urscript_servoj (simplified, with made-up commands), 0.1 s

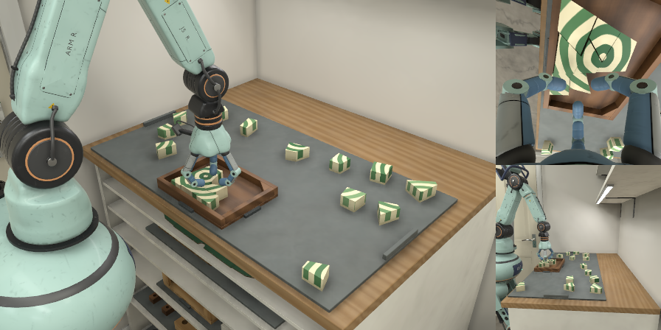R joints 8 16 135 3 24 3, 332 -46 946, 0 1 -100, 97 -24 0, 40, tips 0 -28 133, 26 14 133, -23 13 132. Torso joints 313. Base. Camera -277 -825 1592, 58 63 -52, 72 -69 -3
servoj([0.1404, 0.2836, 2.3559, 0.0510, 0.4173, 0.0549])
rq_move(183)
set_thumb([0.000, -0.028, 0.133])
set_index([0.026, 0.014, 0.133])
set_middle([-0.023, 0.013, 0.132])
set_torso([0.313])
set_base([0.000, 0.000, 0.0000])

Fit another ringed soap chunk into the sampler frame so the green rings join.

servoj([0.1499, 0.2734, 2.3044, 0.0466, 0.4806, -0.0060])
rq_move(173)
set_thumb([0.000, -0.031, 0.133])
set_index([0.027, 0.015, 0.133])
set_middle([-0.027, 0.015, 0.133])
set_base([0.000, 0.000, -0.0001])
